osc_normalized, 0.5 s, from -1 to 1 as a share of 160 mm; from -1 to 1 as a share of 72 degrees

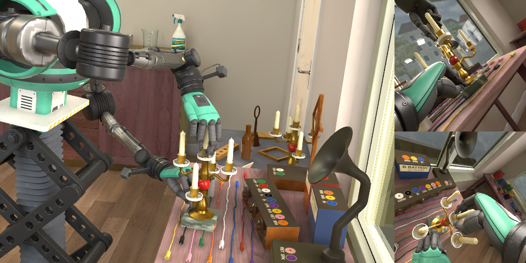R 479 -111 273, 0 0 -100, 65 -76 0, 17, tips 16 30 124, 25 61 126, 7 62 125, -11 43 56, -22 42 51. L 452 -79 102, 63 -44 -64, -53 36 -77, 0, tips 14 -46 122, 23 -48 125, 5 -50 126, -10 -43 56, -22 -41 51. Base. Camera 657 -1238 703, -17 93 -32, 98 20 6

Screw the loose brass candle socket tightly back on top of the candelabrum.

[0.004, -0.004, 0.000, 0.001, 0.000, 0.692, 0.44, 0.000, -0.025, 0.000, -0.002, 0.047, 0.000, 0.000, 0.035, 0.000, 0.003, -0.013, 0.038, -0.001, -0.010, 0.031, 0.000, 0.000, 0.000, 0.000, 0.000, 0.000, 1.00, 0.000, 0.000, 0.000, 0.000, 0.000, 0.000, 0.000, 0.000, 0.000, 0.000, 0.000, 0.000, 0.000, 0.000, 0.000, 0.000, 0.000, 0.000]
